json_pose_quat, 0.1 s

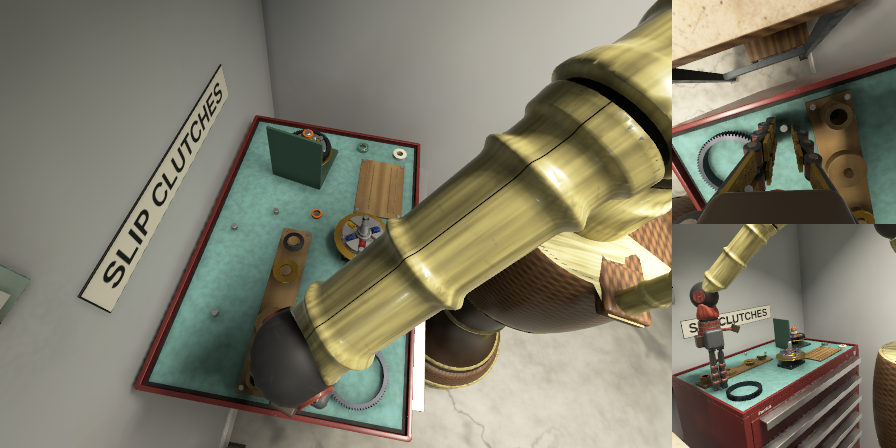R 479 507 26, 0 0 -100, 100 -9 0, 21. Camera 452 542 609, 11 -51 -85, -94 -33 8
{"arm": {"position": [0.479, 0.507, 0.026], "rotation": [0.002, -0.737, -0.676, -0.001], "gripper": 0.021}}

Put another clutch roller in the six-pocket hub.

{"arm": {"rotation": [0.002, -0.737, -0.676, -0.002], "gripper": 0.009}}
